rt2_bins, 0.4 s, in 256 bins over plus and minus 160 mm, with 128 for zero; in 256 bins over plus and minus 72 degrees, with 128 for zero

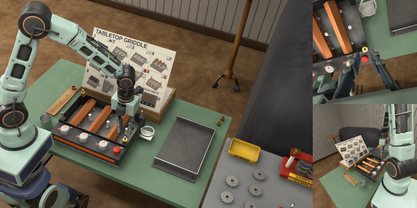R 247 -353 172, -1 0 -100, -4 -100 0, 30. Base. Camera -608 -727 1241, 69 20 -70, 35 -93 8

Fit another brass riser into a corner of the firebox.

0 128 128 128 128 128 128 199 127 118 128
